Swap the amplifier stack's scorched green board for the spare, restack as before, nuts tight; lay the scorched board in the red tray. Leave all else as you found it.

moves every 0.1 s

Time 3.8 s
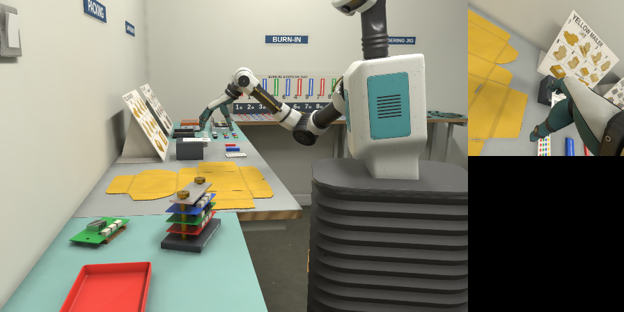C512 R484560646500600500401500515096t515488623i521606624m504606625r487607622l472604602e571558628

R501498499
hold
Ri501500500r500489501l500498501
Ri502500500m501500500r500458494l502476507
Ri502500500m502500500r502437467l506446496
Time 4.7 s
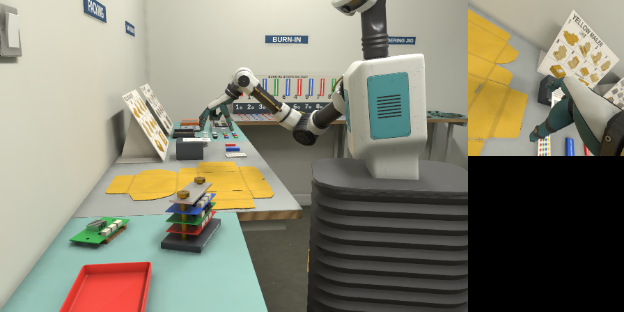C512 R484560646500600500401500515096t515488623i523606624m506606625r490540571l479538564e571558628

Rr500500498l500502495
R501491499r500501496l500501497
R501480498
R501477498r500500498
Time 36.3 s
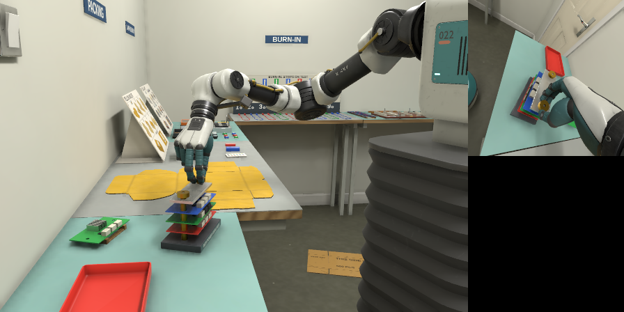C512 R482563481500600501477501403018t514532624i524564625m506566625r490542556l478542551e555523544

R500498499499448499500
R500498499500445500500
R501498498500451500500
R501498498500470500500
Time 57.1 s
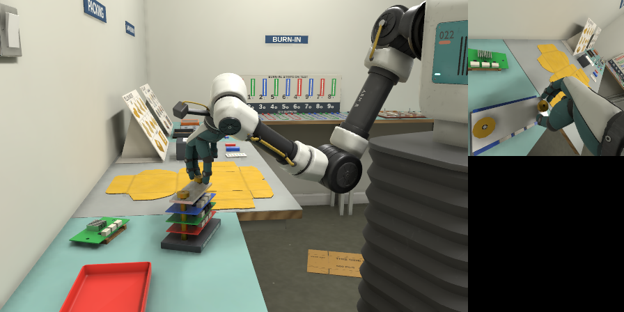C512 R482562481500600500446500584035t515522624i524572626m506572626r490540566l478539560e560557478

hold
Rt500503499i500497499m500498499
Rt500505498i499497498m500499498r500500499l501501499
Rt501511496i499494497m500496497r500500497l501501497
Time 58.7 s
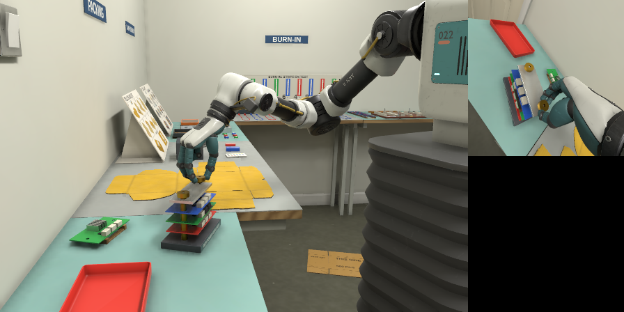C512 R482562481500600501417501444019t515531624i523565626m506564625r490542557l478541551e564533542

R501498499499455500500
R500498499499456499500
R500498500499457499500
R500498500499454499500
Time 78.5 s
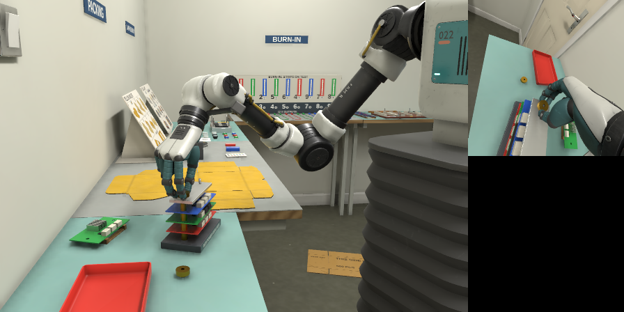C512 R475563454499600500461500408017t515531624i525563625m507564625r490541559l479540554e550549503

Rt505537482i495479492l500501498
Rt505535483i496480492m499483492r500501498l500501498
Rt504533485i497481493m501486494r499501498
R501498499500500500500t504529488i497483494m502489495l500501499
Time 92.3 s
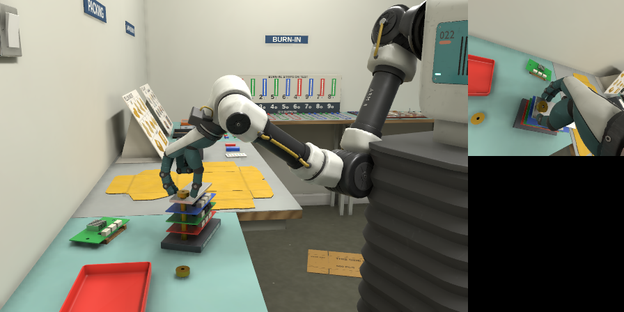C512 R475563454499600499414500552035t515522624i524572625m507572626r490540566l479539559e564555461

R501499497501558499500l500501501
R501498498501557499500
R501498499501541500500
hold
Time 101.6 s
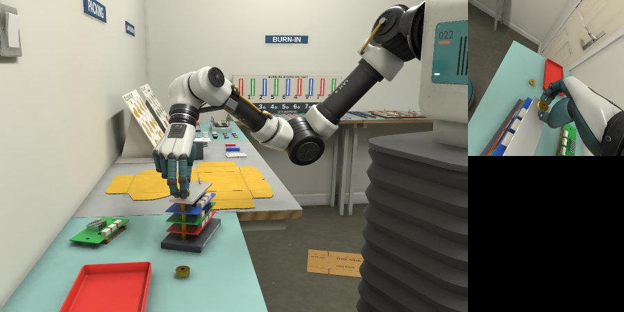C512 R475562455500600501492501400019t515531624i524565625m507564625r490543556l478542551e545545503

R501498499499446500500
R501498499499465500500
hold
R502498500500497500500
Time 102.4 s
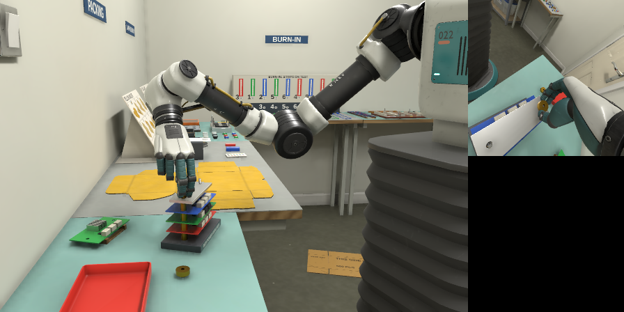C512 R475562454500600500532500405020t514530624i524565625m506564625r490543556l478542551e536539495

R501498500501516500500t500498500i500503500m501503500
R501499500501536500500t500496500i500504500m500504500
R502499500500551500500t500493500i500506500m499506500r500498502l500499502
R503498500500557501500t501494500i500504500r500497504
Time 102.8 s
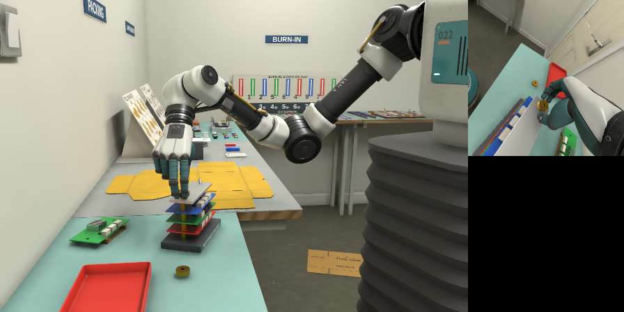C512 R475562455500600501484501401031t514524624i524571625m506570625r490542557l478541552e543544502

R502498499500557501500r500498506l501498506
R502498498500557501500r500499505l501499503
R501499497500557500500
R501499498500557500500r500500502l501499503
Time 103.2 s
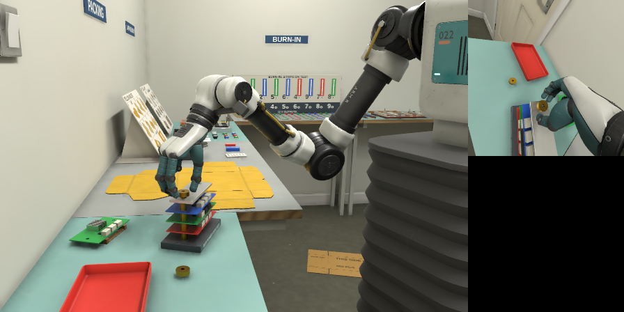C512 R475562454500600500420500439035t515522624i524572625m506572625r490540563l479540556e555553497

R501499498500556500500r500500502
R502499499501555500500r500500502
R502499499501555500500r500500502l500500502
R501500499501556499500l500500501
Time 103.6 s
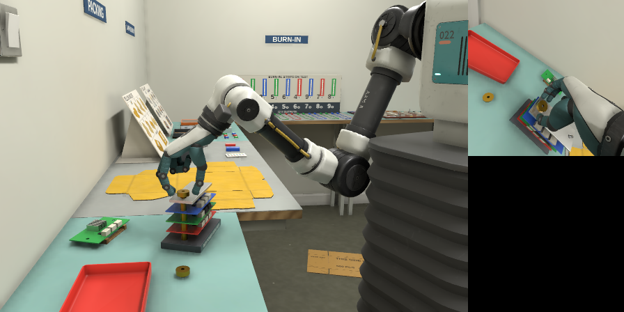C512 R475562455500600499400500509035t515522624i524572625m506572625r490540566l479539559e564557473

R501499498501557500500
R501499498501558499500
R501499497501558499500
R500498498501558499500
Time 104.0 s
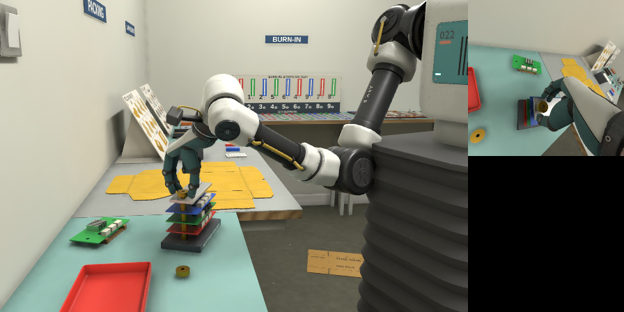C512 R475562454500600499434500575035t515522624i524572625m506572625r490540566l479539559e561552457

R501498498501548500500
R501497499501528500500
R502498500
hold
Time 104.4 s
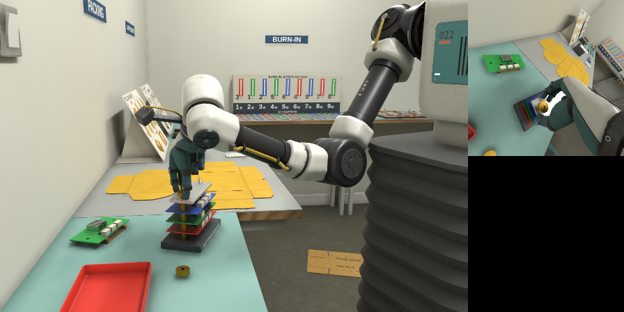C512 R475562454500600500464500593035t515522624i524572625m506572625r490540566l479539559e554546452

R502498500500500500500
hold
hold
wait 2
Rt500510500i500491500m500490500
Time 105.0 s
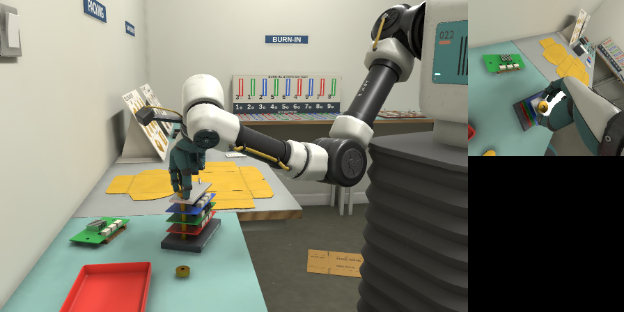C512 R475562454500600500464500593035t515522624i524572625m506572625r490540566l479539559e554546452

Rt500511500i500489500m500489500
Rt500504500i500495500m500496500
Rt500503499i499502500m500502499r500500499l500500499
Rt501508497i499500499m500499498r500500497l500500498
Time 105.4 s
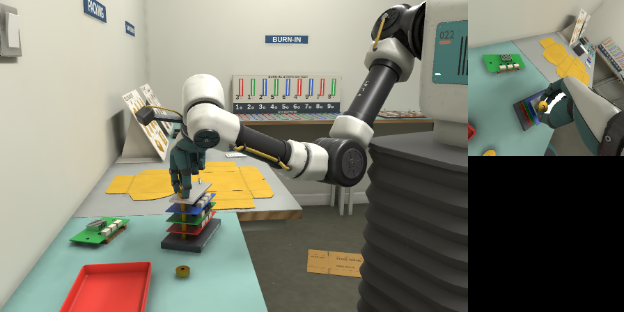C512 R475562454500600500464500593022t515528624i524565625m506565625r490540566l479539559e554546452

Rt501513496i499497499m500496498l501500497
R501499500500490500500t501512497r500500497
R501498500500470500500t501512497i500495499m500495499r500500497l501501497
R501498501500452500500t501512497r500500497
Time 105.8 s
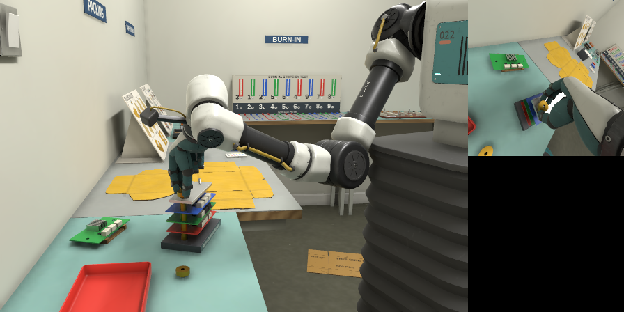C512 R475562454500600500450500586019t515530624i523565625m506564624r490540562l479539556e557548453

R501498501500444500500r500500497l500500498
R501498501500442501500t501513497i499494499r500501497l500500498
R501499500500441501500l500500498
R501499500500441501500r500501498l500501498
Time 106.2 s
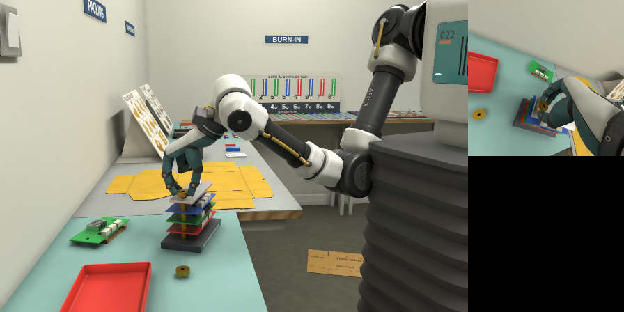C512 R475562454500600500404500528019t516530624i524564625m506563624r490541558l479540553e564556464

R500498500500443500500
R500498500500444500500
R501499500500444500500t499513496r500501499l500501499
R501499500499444500500
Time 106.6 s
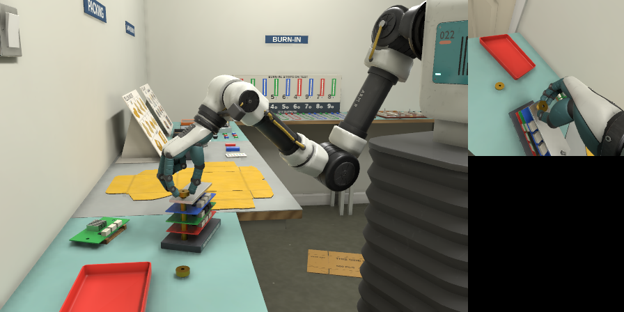C512 R475562454499600501411500455019t516530624i523565625m506563624r490541557l478541552e559556487

R501499500499443499500
R501499500499443499500i499494498r499501499
R501499500500442499500
R501499500500442499500
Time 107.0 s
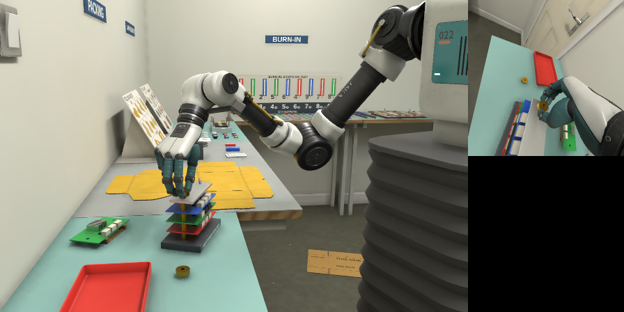C512 R475562454499600501466501406019t516531624i523565625m506564625r490542556l478541551e548547503

R500498500500442499500
R501498500499448499500
R501498500499467499500
hold
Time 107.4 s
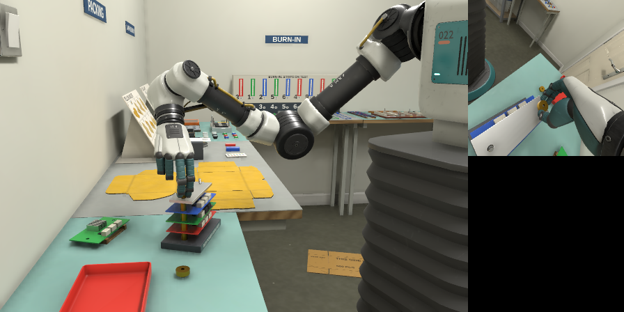C512 R475562454500600500531500405019t515531624i523565625m506564625r490542556l478541551e536539496

R502498500
hold
Rt500510497m500494498
R501498500501501500500t500504499i500497499m500497499
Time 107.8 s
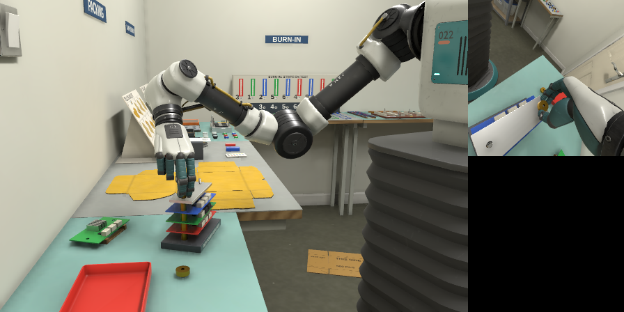C512 R475562454500600500532500405019t515531624i523565625m506564625r490542556l478541551e536539495

R501498500501503500500t500499500i500501500m500501500
R501499500501518500500t500498500i500503500m500503500
R502499500500538501500t500496500i500505500m500504500
R503499500500553501500t500493500i500506500m500506500r500498502l500499502
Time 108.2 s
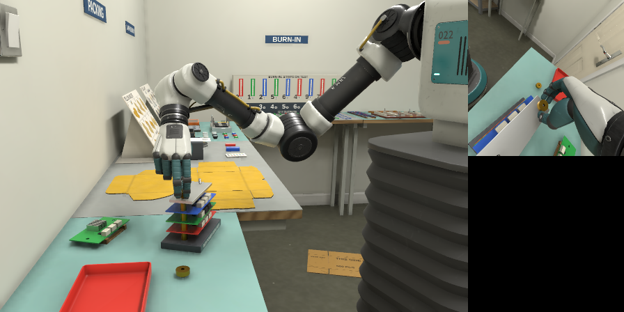C512 R475562455500600501501501400027t515527624i524570625m506568625r490542556l478541551e540542499

R503498500500557501500i500503500r500498506l501498505
R502498498499558500500l500499504
R501498497499557500500
R501499497500557500500r500500502l500500502
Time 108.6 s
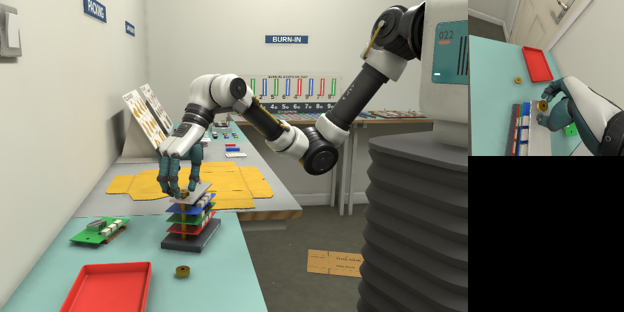C512 R475562455500600500432500427034t515522624i524572625m506572625r490540562l478540556e553551501

R501499499501556500500r500500502
R501499499501555500500r500500502
R501499499501555500500r500500502l501500502
R502499498501555500500r500500502
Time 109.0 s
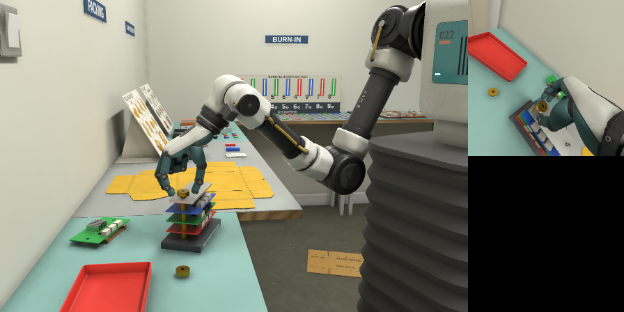C512 R475562455500600499400500492034t515522624i524572625m506572625r490540564l478540558e562557478

R502499498501557500500r500500502
R501499498501558499500l500500501
R501499498501558499500
R501499498501557499500
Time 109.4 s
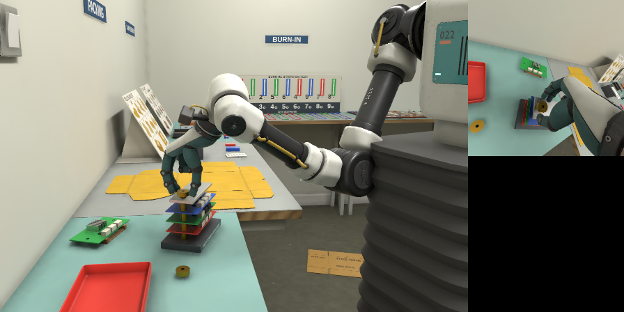C512 R475562454500600499422500563035t515522624i524572625m506572625r490540566l478540559e563553459

R501499498501558500500
R501498499501546500500
R501498499501526500500
hold
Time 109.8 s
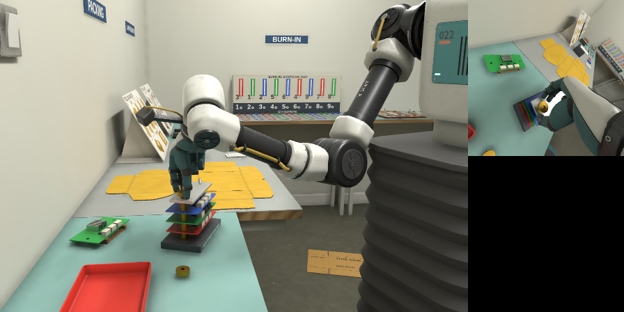C512 R475562454500600501464499593035t515522624i524572625m506572625r490540566l478540559e555546452

hold
hold
Rt500511500i500489500m500489500
Rt501503500i500499500m500499500
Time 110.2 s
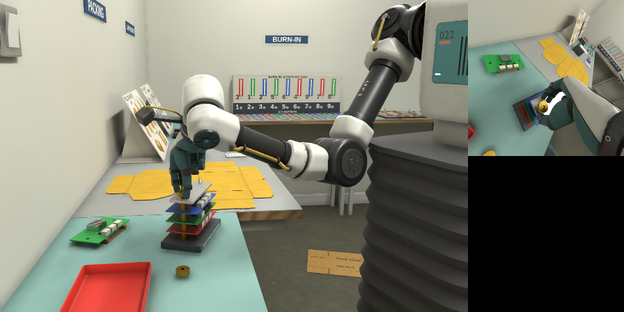C512 R475562454500600501464499593024t515527624i524566625m506566625r490540566l478540559e554546452

Rt501507499i500497499m500497499r500500498l501500499
R501498500t500498500i500495500m500495500r501500500l501500500
Ri500496501m500496501r500500501
Ri500496501m500496501r500500501
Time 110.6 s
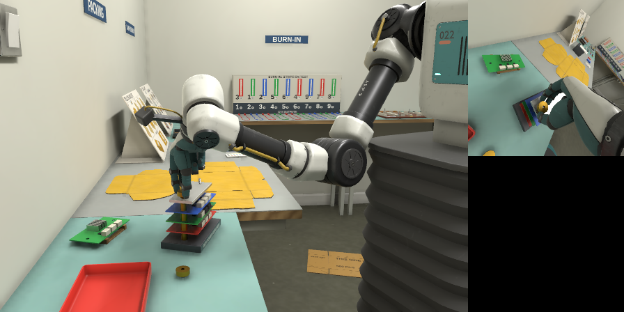C512 R475562454500600501464499593023t515526624i524564626m506564626r490540566l479539559e554546452

Rt500503499i500499499m500500499
Rt501509498i499497498m500497498r500500498l500500499
Rt501514497i499495498m500495498r500500497l500500497
Ri499494498m500495498r500500497
R501498500500488500500t501510498r500500497l501500497
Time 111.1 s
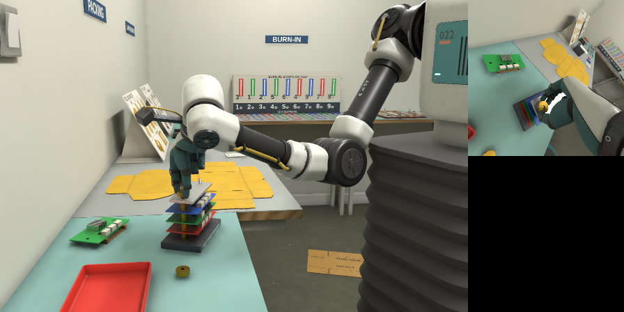C512 R475562454500600501464499593019t515529624i524563625m507563625r490540563l479540557e554546452

R501498500499468500500t501507499i499495499m499496499r500500497
R502498500499451500500t501508498r500500497l501501498
R502498500500443500500r500500497l500500498
R502498500501442501500t500510497i499494498l500500498
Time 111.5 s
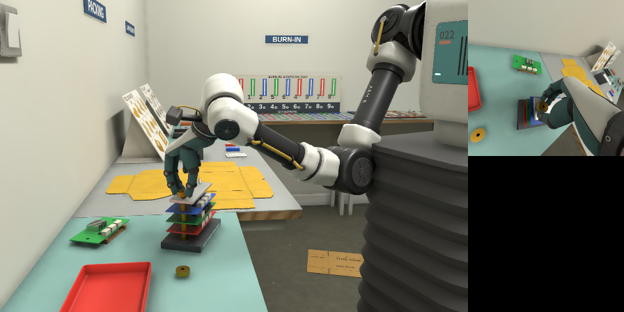C512 R475562454500600500420501561019t516529624i523564625m506562625r490540560l479540554e562553458

R501498500500442501500t499511497i499493498m500496498r500501497l500500498
R501498500500443500500t499512497i499492498m500495498l500501498
R501498500500443500500
R501498500500443500500t498512497r499501499l500501499
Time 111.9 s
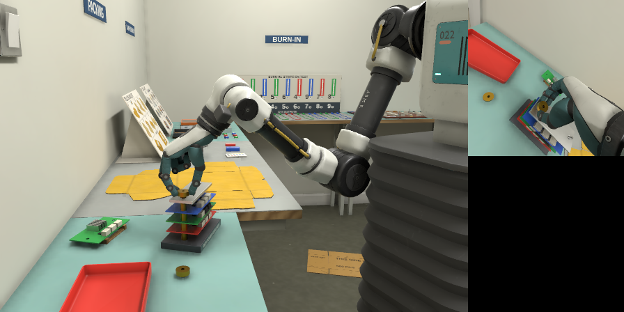C512 R475562454500600501401500489019t516529624i524563625m506562625r490541557l479541552e563557475

R502498501500444500500i499493498l500501499
R502498501500443499500
R501499501500443499500r500502499
R501498501499443499500
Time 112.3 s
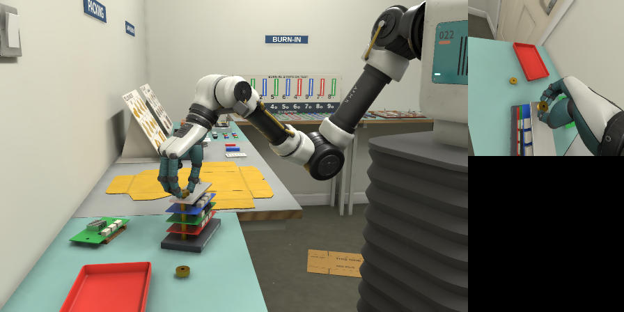C512 R475562454500600501435501424018t516530624i524564626m506562625r490542556l478542551e554552498

R501498501499442499500
R501498501500443499500
R500498501500442499500
R500498501500450499500
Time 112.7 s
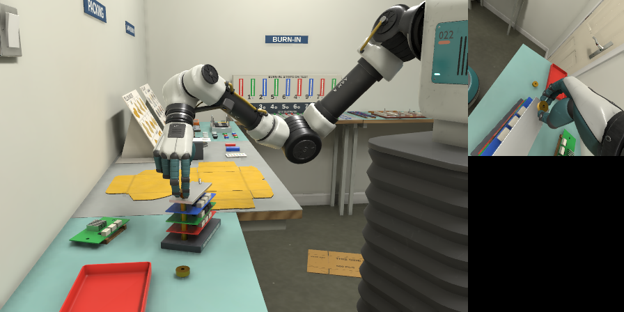C512 R475562454499600501506501400018t515530624i524564626m506563625r490543556l478542551e541543500

R501498501499469499500
R501498501
hold
hold
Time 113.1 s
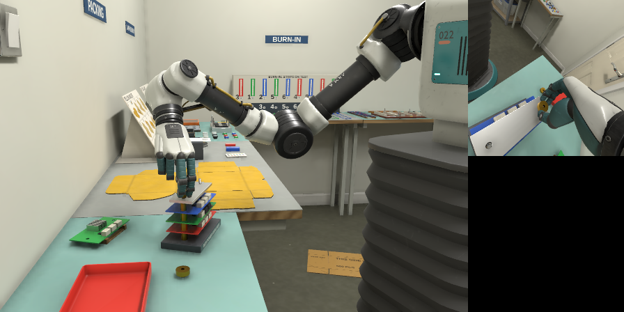C512 R475562454500600499533499406018t515530624i524564626m506563625r490543556l478542551e536539495

R501498501501502500500t498509497i499493498m501495498
R501498501501507500500t499504499i500497499m500498499
R501498501501524500500t500499500i500501500m500501500
R501499501501543499500t501497500i500503500m499503500
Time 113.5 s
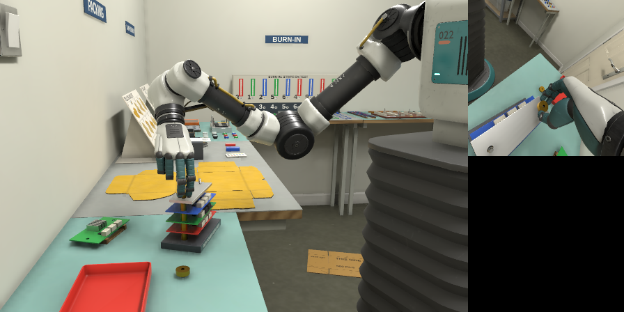C512 R475562454499600500521500402020t514529624i524565626m506564625r490543556l478542551e538541498

R501499501500555500500t501495500i499505500m500504500
R502499500500558500500t501493500i499507500m500508500r500498504l500499503
R502498499500557500500t500495501r500499503
R502498497500558500500i500502500m500504500r500498507l501498506
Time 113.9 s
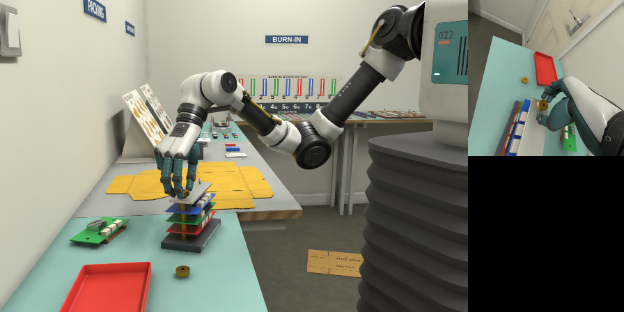C512 R475562455500600500450500414034t515522624i523572626m506572625r490542559l478541553e551549503

R501498498500556501500m501500500r500500504l500499503
R501499498500556500500r500500504l500500503
R501500499501555500500r500500502l500500502
R502500499501556499500r500500502
